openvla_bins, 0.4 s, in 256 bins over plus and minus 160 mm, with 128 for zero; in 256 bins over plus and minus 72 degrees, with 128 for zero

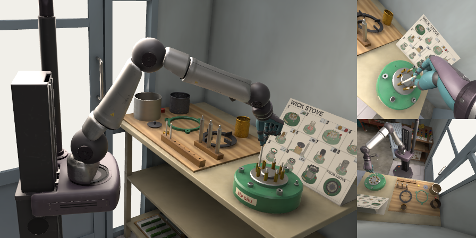R 298 78 1349, -2 91 41, 65 -30 70, 0, tips 16 39 124, 17 55 125, 7 45 63, -10 43 56, -22 41 51. Base. Camera 776, 6 -93 -37

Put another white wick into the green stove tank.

128 135 131 128 128 128 1 128 128 128 128 128 128 128 128 128 128 128 128 128 128 128 128 128 128
